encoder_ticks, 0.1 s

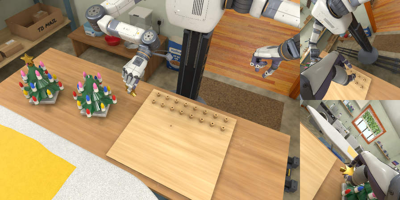R joints 69 31 -86 116 10 -89 76, 579 -72 177, 40 -15 -91, 92 9 39, 13, tips 16 26 124, 15 64 126, 7 45 63, -10 42 57, -22 41 51. L joints 84 78 -70 100 130 -110 -94, 379 380 303, 0 0 -100, 61 79 0, 10, tips 15 -29 124, 15 -65 125, 6 -43 74, -10 -40 66, -22 -39 60. Torso joints 721. Base. Camera 1127 301 843, -59 -31 -74, -46 89 0
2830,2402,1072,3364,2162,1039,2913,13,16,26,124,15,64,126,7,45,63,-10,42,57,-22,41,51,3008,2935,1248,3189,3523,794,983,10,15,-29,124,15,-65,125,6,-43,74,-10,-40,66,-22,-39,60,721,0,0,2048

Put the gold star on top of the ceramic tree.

2887,2464,1041,3396,2185,1086,2817,0,16,35,122,16,56,123,7,45,63,-10,41,57,-21,41,52,3009,2934,1248,3189,3524,793,984,10,15,-29,124,15,-64,125,6,-43,74,-10,-40,66,-21,-39,59,721,0,0,2048
